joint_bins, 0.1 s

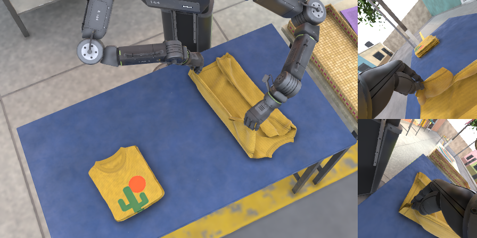R joints 56 14 -105 117 62 -55 -23, 184 85 842, 3 -5 -100, -60 80 -6, 0, tips 12 35 104, 18 42 105, 4 42 105, -11 38 103, -24 40 92. L joints -19 59 9 111 89 -47 -41, 428 334 915, 17 -15 -97, -72 65 -23, 0, tips 15 -36 105, 19 -47 107, 3 -38 105, -11 -38 102, -23 -39 92. Torso joints 781. Base. Camera 1095 270 2268, -42 -12 -90, -20 98 -4

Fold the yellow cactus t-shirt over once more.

126 126 127 126 125 128 130 1 128 128 128 128 128 128 128 128 128 128 128 128 128 128 128 116 120 138 129 127 134 127 0 128 128 128 128 128 128 128 128 128 128 128 128 128 128 128 128 128 128 128
